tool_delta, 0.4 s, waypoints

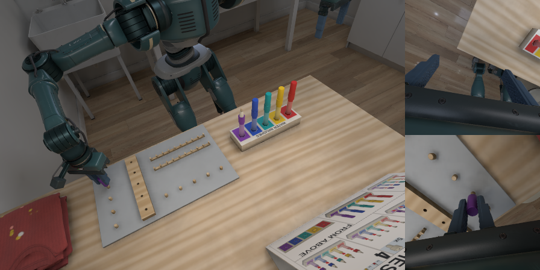R -402 583 356, 0 100 0, -99 0 10, 18. L 374 396 767, 0 100 0, -78 0 -62, 110. Base. Camera 640, -11 75 65, 99 14 0

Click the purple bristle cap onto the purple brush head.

R446378445500500482492 L500500500 B500500500
